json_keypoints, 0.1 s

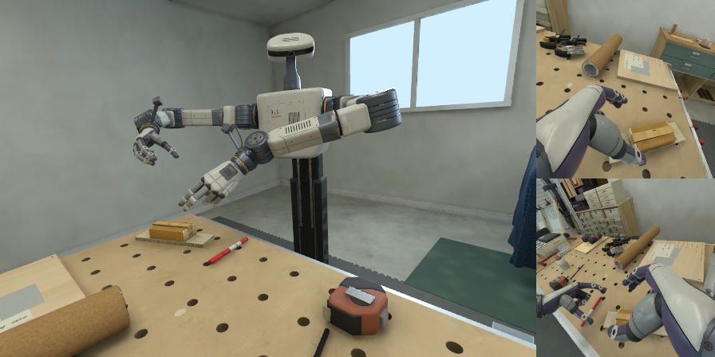R 570 -219 239, 0 79 -61, 100 1 1, 72, tips 15 3 124, 23 90 126, 7 90 125, -10 40 66, -21 39 60. L 606 -77 133, 8 -75 -66, -99 -12 2, 89, tips 15 5 125, 24 -99 126, 6 -99 125, -10 -41 66, -22 -39 60. Base. Camera 1129 419 338, -86 -45 -23, -45 89 -8
{"right": {"points": [570.6, -313.4, 312.5, 524.2, -219.2, 238.5, 616.2, -217.9, 239.6], "thumb": [14.9, 3.2, 124.1], "index": [23.3, 90.2, 125.7], "middle": [6.5, 90.3, 125.2], "ring": [-9.8, 40.5, 66.1], "little": [-21.1, 39.4, 59.6]}, "left": {"points": [596.4, 13.5, 211.8, 551.5, -83.1, 134.0, 660.1, -69.9, 132.0], "thumb": [15.2, 5.3, 124.8], "index": [23.6, -99.1, 125.6], "middle": [6.1, -99.1, 125.4], "ring": [-9.9, -40.8, 65.7], "little": [-21.6, -38.8, 59.8]}, "base": [0.0, 0.0, 0.000]}

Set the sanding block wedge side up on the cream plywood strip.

{"done": true}
